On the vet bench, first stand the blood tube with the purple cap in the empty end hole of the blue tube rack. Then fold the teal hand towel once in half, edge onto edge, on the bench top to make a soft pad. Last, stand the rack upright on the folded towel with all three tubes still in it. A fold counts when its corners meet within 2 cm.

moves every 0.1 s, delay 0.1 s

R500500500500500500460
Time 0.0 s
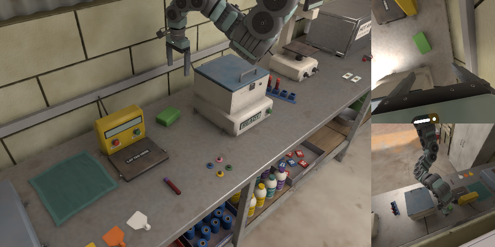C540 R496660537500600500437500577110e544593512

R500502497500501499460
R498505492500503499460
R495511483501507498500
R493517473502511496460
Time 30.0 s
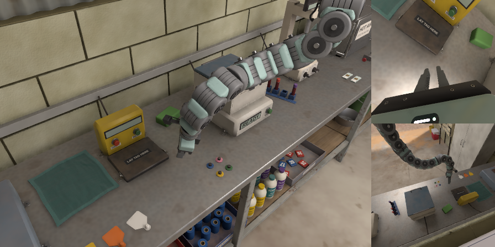C540 R490692435479593531507470595022e541616449

B569483512
B568484511
B566485511
B564485511
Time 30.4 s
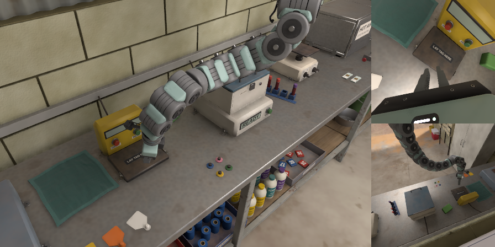C540 R460692428478593530504470595022e510616445

B562485511
B559486510
B556486510
B554487509
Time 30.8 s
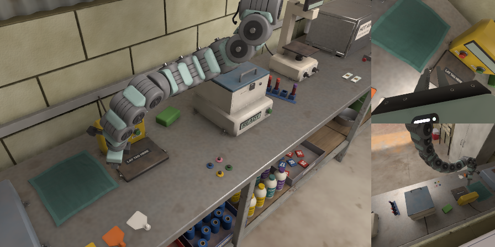C540 R434692422477593529500470595022e484616440

B551488508
B547489508
B542490508
B538491507
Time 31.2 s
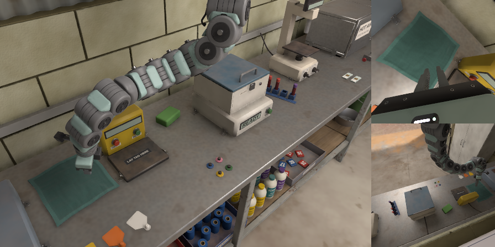C540 R412692416477593529498470595022e463616435

B535491506
B531492505
B526494504
B521495503
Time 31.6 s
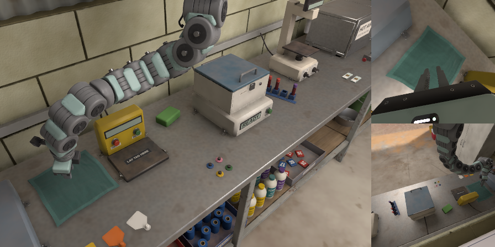C540 R398692412476593528496470595022e449616432

B516496503
B511497502
B506498501
hold
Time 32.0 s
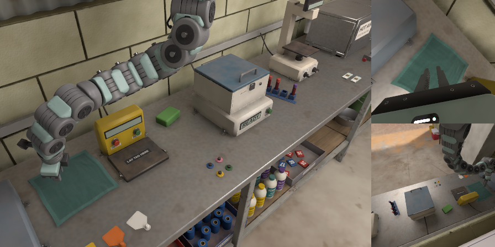C540 R392692410476593528496470595022e444616431

hold
R498502503499498499500
R496503508499495498500
R492506515498491496500
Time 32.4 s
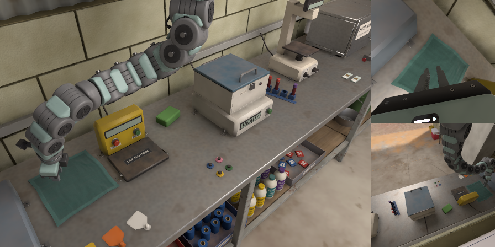C540 R391693411476593527493471595022e443616433

R489509520496488493500
R486511526495485492500
R486512527495483492500
R485512528495483492500
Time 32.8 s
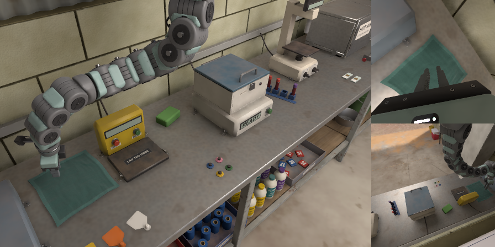C540 R386696419481597518473477594022e440616444

R485511528495484492500
R484511528495483492500
R485510527495483492500
R486509525495484493500
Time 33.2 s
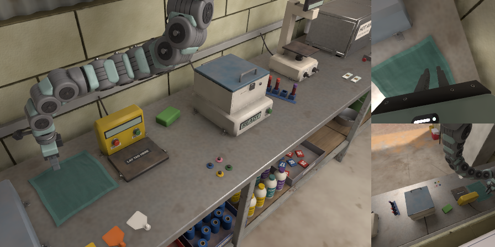C540 R380702431491599507448489585022e434616450

R488509523496486494500
R492507516498490495500
R495504511499493497500
R498502506499495498500
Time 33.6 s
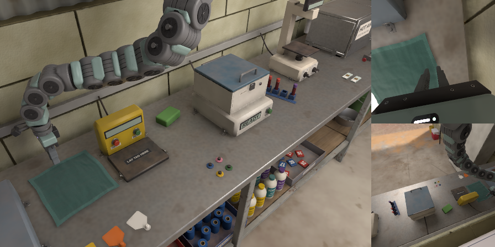C540 R375705440499600500434499575022e428613449

R499502504
hold
hold
hold
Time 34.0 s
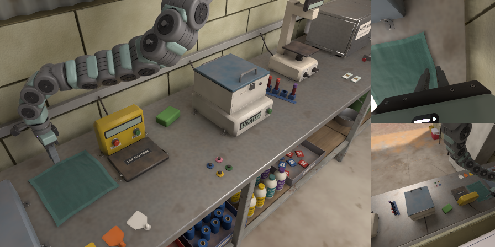C540 R375706441500600500432500573022e426613448

hold
R502506499
R503512499
R503515499
R501514500
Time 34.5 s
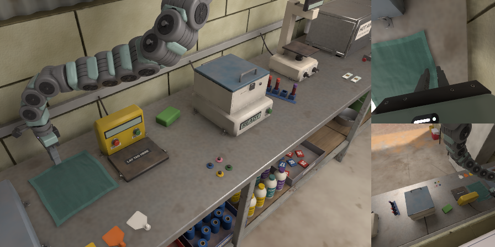C540 R376709441500600500432501573022e426615447

R501513499
R501510499e496500491
R499504499
hold
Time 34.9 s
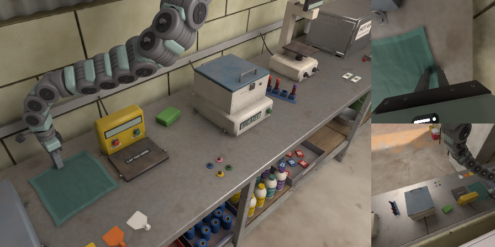C540 R376713440500600499432501573022e425615444

hold
R501502501501500500495
hold
hold
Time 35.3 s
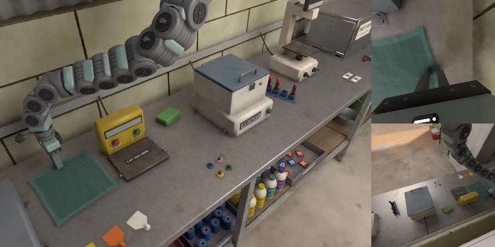C540 R376713440500600500432500573022e425615444

hold
R501502501500501500495
hold
R501502501500500500497
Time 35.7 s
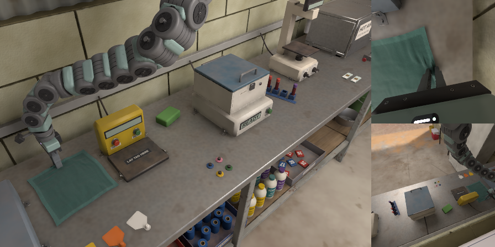C540 R376713440500600500432500573013e425615444

hold
R501502501500500500497
hold
R501502501500500500497
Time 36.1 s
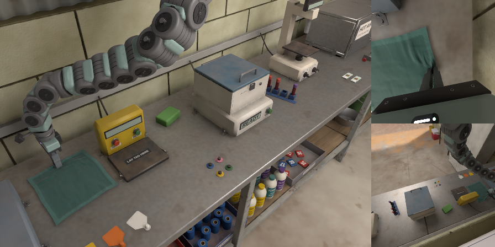C540 R376713440500600500432500573005e426615444

hold
hold
hold
R502501501502500501500
R502500501504500503505
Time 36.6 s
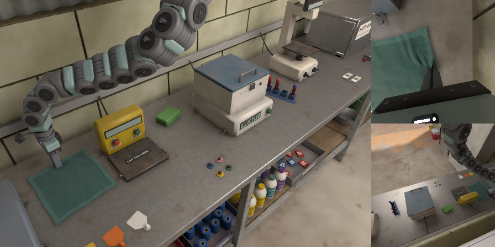C540 R376713440500600500432500573004e426615444

R503497500508500507500
R502494497511500510500
R503493496513500512500
R502492495513500513500
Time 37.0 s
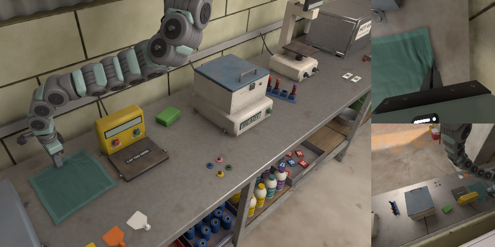C540 R377712440489599512433484572004e436619446

R504494496514500513500
R504495497514500513500
R503495497514500514500
R503495497514500514500
